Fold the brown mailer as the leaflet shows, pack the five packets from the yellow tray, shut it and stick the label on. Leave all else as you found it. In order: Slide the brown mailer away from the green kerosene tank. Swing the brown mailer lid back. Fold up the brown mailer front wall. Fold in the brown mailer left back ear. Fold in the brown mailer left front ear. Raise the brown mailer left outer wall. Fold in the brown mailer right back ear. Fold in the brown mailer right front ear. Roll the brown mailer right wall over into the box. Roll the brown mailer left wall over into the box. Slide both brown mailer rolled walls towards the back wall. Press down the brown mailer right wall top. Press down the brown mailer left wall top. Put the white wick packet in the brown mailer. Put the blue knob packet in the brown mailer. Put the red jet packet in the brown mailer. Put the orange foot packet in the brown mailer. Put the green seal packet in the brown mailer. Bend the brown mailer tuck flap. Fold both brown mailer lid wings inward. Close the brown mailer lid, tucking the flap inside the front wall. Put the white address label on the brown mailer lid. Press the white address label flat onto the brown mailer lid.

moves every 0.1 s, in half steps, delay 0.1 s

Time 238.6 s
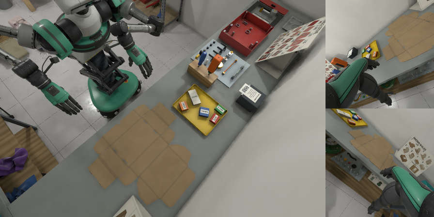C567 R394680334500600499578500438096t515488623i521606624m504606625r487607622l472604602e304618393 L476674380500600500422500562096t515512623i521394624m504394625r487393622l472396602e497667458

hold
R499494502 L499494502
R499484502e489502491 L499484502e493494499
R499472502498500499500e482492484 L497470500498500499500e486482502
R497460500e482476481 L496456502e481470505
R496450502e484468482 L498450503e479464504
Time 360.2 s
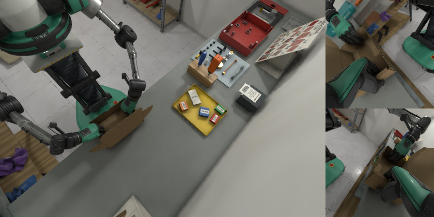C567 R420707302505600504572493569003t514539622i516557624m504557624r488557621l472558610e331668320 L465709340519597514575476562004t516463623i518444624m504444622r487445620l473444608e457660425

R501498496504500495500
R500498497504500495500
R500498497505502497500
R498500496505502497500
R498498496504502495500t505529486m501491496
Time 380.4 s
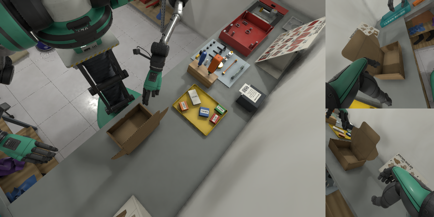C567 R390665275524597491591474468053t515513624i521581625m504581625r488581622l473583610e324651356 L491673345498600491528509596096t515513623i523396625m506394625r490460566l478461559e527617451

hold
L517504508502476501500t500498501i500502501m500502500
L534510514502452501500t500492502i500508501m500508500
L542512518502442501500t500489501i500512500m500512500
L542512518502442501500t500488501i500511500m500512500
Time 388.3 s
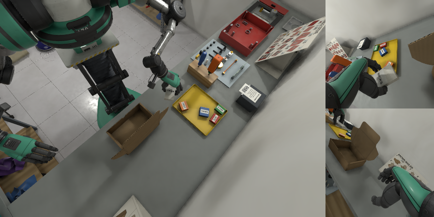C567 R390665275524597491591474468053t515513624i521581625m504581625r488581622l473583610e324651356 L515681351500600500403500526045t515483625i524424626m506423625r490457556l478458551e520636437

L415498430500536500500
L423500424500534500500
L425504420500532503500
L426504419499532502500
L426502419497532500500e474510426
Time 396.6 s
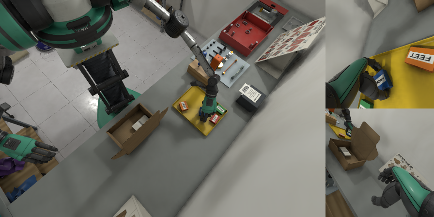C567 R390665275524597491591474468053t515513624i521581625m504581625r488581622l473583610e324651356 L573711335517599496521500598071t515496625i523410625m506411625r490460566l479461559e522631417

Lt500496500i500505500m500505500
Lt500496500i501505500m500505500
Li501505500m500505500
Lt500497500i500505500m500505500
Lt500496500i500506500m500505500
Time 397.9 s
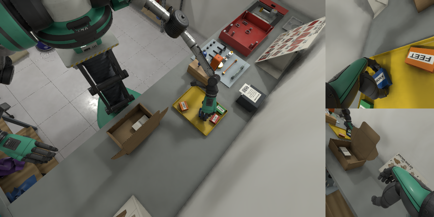C567 R390665275524597492591474468053t515513624i521581625m504581625r488581622l473583610e324651356 L573711335517599496521500598055t515490625i524421625m506421625r490460566l479461559e522631417

Li500505500
Li500501500
Lt500494500i500502500m500503500
Lt501488499i500504499m500505499r500500497l500499498
Lt501485498i499507499m500507498l501500497
Li499508499r500500497l501500497
Lt500486498i499511499m500509498r500500497l501499497
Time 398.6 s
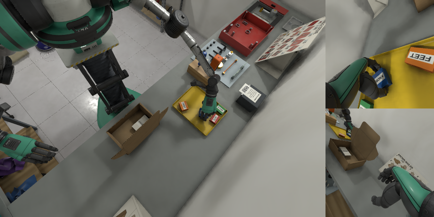C567 R390665275524597492591474468053t515513624i521581625m504581625r488581622l473583610e324651356 L573711335517599496521500598050t515488624i523422625m506422625r490460563l479461557e522631417

Lt500486499r500500497l500500498
Lr500500497l500500498
Lm500507499r500500497l500500498
L502500501
L502490501
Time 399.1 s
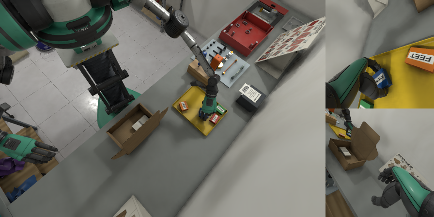C567 R390665275524597492591474468053t515513624i521581625m504581625r488581622l473583610e324651356 L573711335517599496521500598050t515488624i523424625m506424625r490460559l479460553e522631417

L502478501i500508499r500499498l500499498
L500460500
L500452500
L500466500t501484498r499499499l500499499e512480514
hold
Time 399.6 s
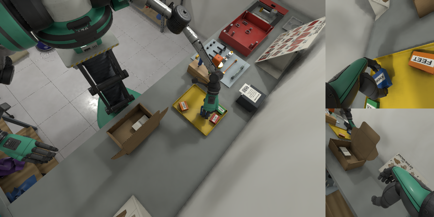C567 R390665275524597492591474468053t515513624i521581625m504581625r488581622l473583610e324651356 L573703335517598496521500598050t515489624i524424625m506424625r491459557l478459551e525628422

hold
Lt502484498i499508499r500498499
hold
hold
L497454500
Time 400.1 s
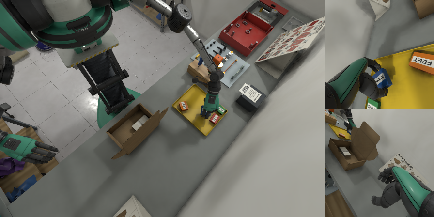C567 R390665275524597492591474468053t515513624i521581625m504581625r488581622l473583610e324651356 L573703335517599497521500598050t515488624i524424625m506424625r490457556l478458551e525627422

L492414504500498500500
L468412515501490498500
L436438526503484500500
L413462533502478501500
L403480536500476503500
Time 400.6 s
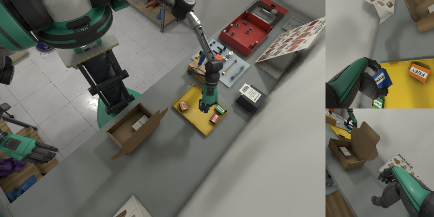C567 R390665275524597492591474468053t515513624i521581625m504581625r488581622l473583610e324651356 L564686338518598498513499599050t515488624i524424625m506424625r490457555l478459551e529619435

L399490537500474503500
L400490536500474500500
L400490536500474500500
L400490533500474503500
L398490526500472503500
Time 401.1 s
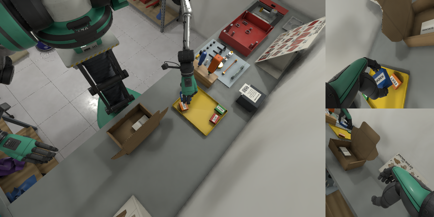C567 R390665275524597492591474468053t515513624i521581625m504581625r488581622l473583610e324651356 L537682348518598502490500599050t516488624i524424625m506424625r490457555l478459551e528612451

L398492516502472501500
L398492496500468500500e502532468
L402494476500466500500
L410496452500466500500
L417500437502466501500
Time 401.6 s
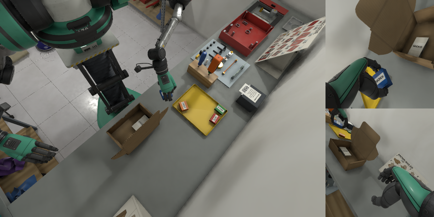C567 R390665275524597491591474468053t515513624i521581625m504581625r488581622l473583610e324651356 L511681348516599506463500593050t516488624i524424625m506424625r490457555l478459551e527618448

L424502425503466500500
L428504420503468500500
L429504419501468498500e448552369
L431508423500470500500e440538379
L443530437500476500500
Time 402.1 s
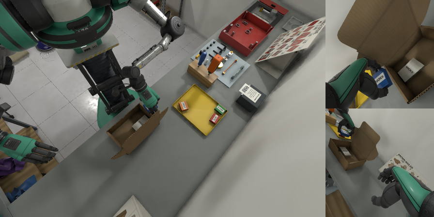C567 R390665275524597491591474468053t515513624i521581625m504581625r488581622l473583610e324651356 L491682328513598512436499577050t516488624i524424625m506424625r490457555l478459551e518637416

L459550455498482499500
L479540475498490499500
hold
hold
L500500503
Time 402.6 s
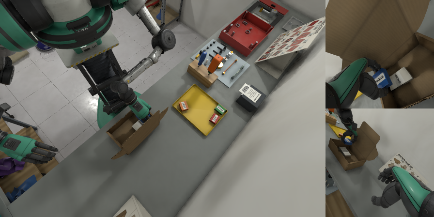C567 R390665275524597491591474468053t515513624i521581625m504581625r488581622l473583610e324651356 L484689320512598513428500569050t516488624i524424625m506424625r490457555l478459551e508643402

hold
hold
L500500500
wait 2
L500518500
L500536500
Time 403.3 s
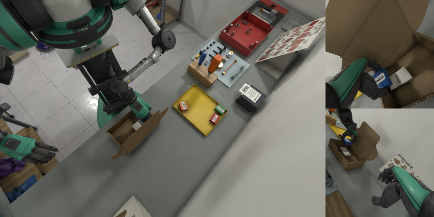C567 R390665275524597492591474468053t515513624i521581625m504581625r488581622l473583610e324651356 L484690320512599513428500570050t516488624i524424625m506424625r490457555l478459551e508643402

L499548502
L500550500
L500548500
L500542500e496506502
L500534500
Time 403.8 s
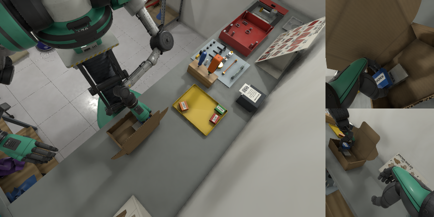C567 R390665275524597492591474468053t515513624i521581625m504581625r488581622l473583610e324651356 L483701320512598513428500570050t516488624i524424625m506424625r490457555l478459551e505646404

L500524500
L500512500
L500504500
hold
hold
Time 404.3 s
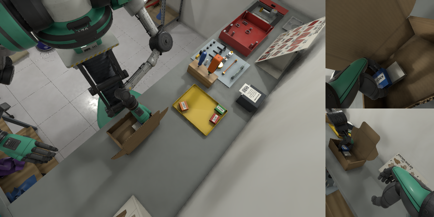C567 R390665275524597491591474468053t515513624i521581625m504581625r488581622l473583610e324651356 L483707320512599512428500570050t515488624i524424625m506424625r490457555l478459551e504647404

Lt500488499i499506499m500505499
Lt500496500i500502500m500502500
Lt500501500i500499500m500499500
Lt500501500i500498500m500498500
Lt500501500i500498500m500498500
Lt500502500i500498500m500498500
Lt500505500i500494500m500494500r500501501l500501501
Lt500503500i500494500m500494500r500501502
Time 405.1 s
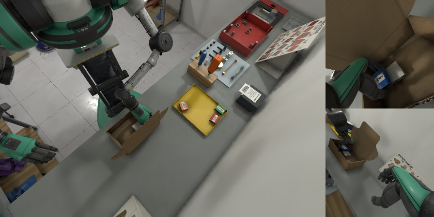C567 R390665275524597492591474468053t515513624i521581625m504581625r488581622l473583610e324651356 L483707320512598513428500570056t515492624i524421625m506421625r490457556l478459551e504647404

Lt500501500m500495500r500502506l500501504
Lt500498500r500501504l501501504
L500496500r500501507l501501506
L500482500t500498500
L502462501r500501504l500501504
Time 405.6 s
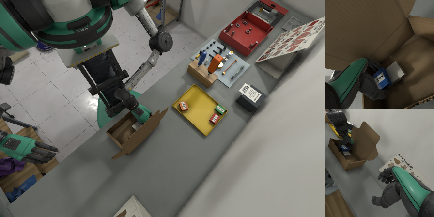C567 R390665275524597492591474468053t515513624i521581625m504581625r488581622l473583610e324651356 L483706320512598513428500570062t515492624i524415625m506415625r490459564l479461557e505647404

L502438501r500500502l500500502
L503420502r500500501
L508408509e525472497
L517410521500500503500
L541434545499498504500
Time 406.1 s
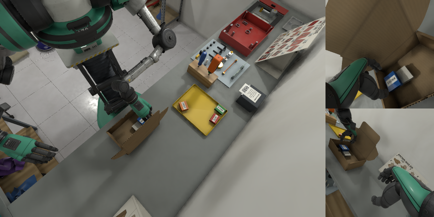C567 R390665275525597491591474468053t515513624i521581625m504581625r488581622l473583610e324651356 L485685322511599512428500570062t515492624i524415625m506415625r490459566l478461559e510642404

L561468568499496504500
L572490580498494506500
L574498581498494506500e545466602
L575500580498496506500
L577500574498496506500
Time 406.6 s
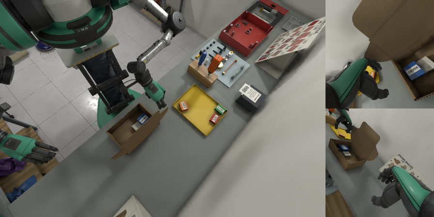C567 R390665275525597492591474468053t515513624i521581625m504581625r488581622l473583610e324651356 L501681339507599510426498567062t515492624i524415625m506415625r490459566l478461559e520637423

L584504561498494506500
L593508543498494506500
L602514519498496506500
L605516496499496504500
L603518479499496504500
